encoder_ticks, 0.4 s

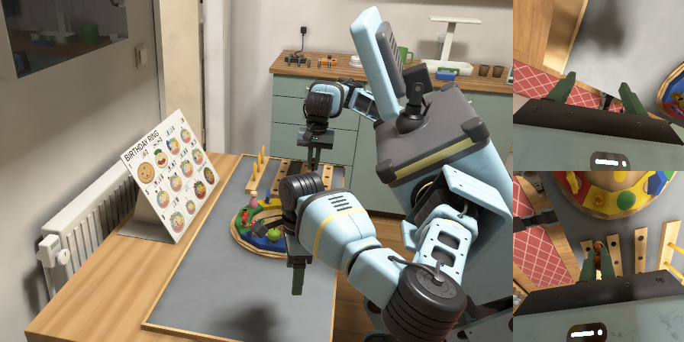R joints 135 49 -83 129 102 -97 -9, 405 -189 157, 0 0 -100, 100 0 0, 9. L joints 148 79 -98 130 -79 97 -113, 391 353 150, 0 1 -100, 26 -96 -1, 80. Torso joints 248. Base. Camera 331 1111 781, 18 -88 -45, -98 -21 3
3579,2608,1106,3518,3214,945,1944,9,3732,2944,929,3528,1153,3157,764,80,248,0,0,2048

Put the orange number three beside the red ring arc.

3617,2358,1093,3461,3239,983,2131,0,3733,2944,929,3528,1154,3157,763,80,248,0,0,2048
